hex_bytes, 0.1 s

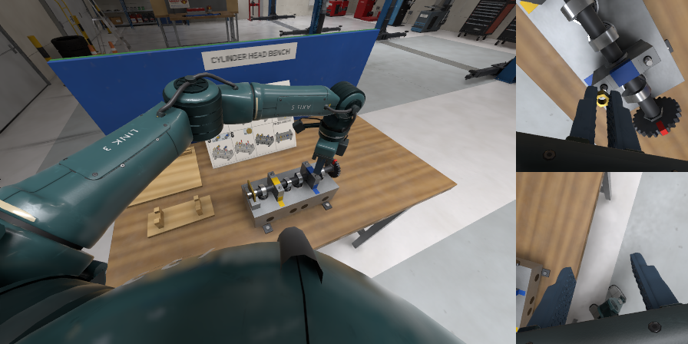R 472 178 190, 20 95 25, 76 1 -65, 58. L 183 383 353, 0 100 -1, 46 1 89, 12. Base. Head 10 49. Camera 567, 0 75 66, 100 0 0

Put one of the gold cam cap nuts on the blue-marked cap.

80080080080080080077D7F580280E800800800FFF800800800800800
